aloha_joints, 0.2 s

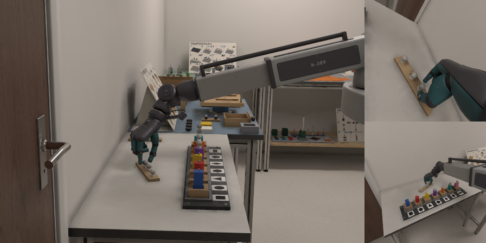R joints 3 75 216 34 -53 -63, 793 54 36, 1 0 -100, 71 70 0, 9, tips 15 29 121, 15 69 123, 6 36 87, -9 31 78, -18 32 70. Torso joints 693. Base. Camera 626 1568 504, 3 -98 -22, -100 -3 2
[0.051, 1.314, 0.216, 0.587, -0.926, -1.100, 0.09, 0.015, 0.029, 0.121, 0.015, 0.069, 0.123, 0.006, 0.036, 0.087, -0.009, 0.031, 0.078, -0.018, 0.032, 0.070, 0.693, 0.000, 0.000, 0.000]

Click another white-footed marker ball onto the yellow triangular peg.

[0.051, 1.311, 0.217, 0.588, -0.923, -1.101, 0.06, 0.015, 0.031, 0.121, 0.015, 0.067, 0.123, 0.006, 0.036, 0.086, -0.008, 0.031, 0.077, -0.018, 0.032, 0.070, 0.693, 0.000, 0.000, 0.000]
